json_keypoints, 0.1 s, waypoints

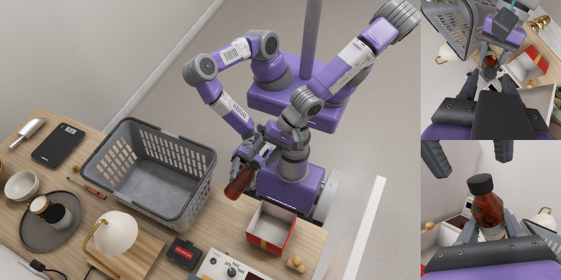R 561 2 1144, 95 26 16, 14 -84 53, 53. L 500 42 1222, 55 -37 -75, -27 76 -59, 52. Camera 1011 287 2113, -46 -38 -80, -49 86 -13
{"right": {"points": [446.6, -28.9, 1125.4, 555.9, 32.5, 1125.1, 566.0, -28.3, 1163.7]}, "left": {"points": [433.4, 86.6, 1311.1, 489.7, 69.1, 1200.5, 509.5, 14.1, 1242.8]}}

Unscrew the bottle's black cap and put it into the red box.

{"right": {"points": [447.1, -29.4, 1124.9, 557.0, 27.9, 1127.3, 565.7, -24.5, 1160.6]}, "left": {"points": [440.2, 81.9, 1301.3, 496.2, 64.0, 1190.7, 516.1, 9.1, 1233.1]}}
